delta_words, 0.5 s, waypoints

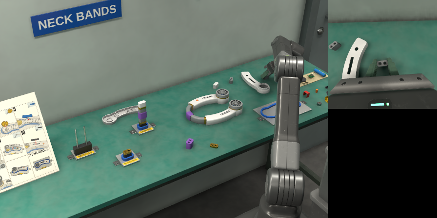R 484 1154 1956, -36 80 48, 81 0 59, 29. Base. Camera 1974, 0 57 82, 100 0 0

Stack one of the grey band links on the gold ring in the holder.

R left 14 up 46 near 12 close 29 B500500500
